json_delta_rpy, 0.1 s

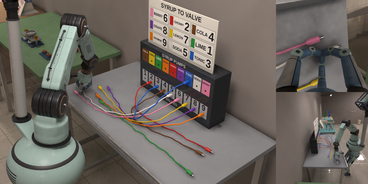R 355 441 14, -9 37 -92, 71 67 20, 0, tips 0 -8 133, 6 3 134, -7 3 134. Base. Camera -477 -1204 1101, 52 68 -52, 79 -61 0

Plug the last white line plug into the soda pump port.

{"arm": {"position": {"x": 0.0, "y": 0.0, "z": -2.6}}}
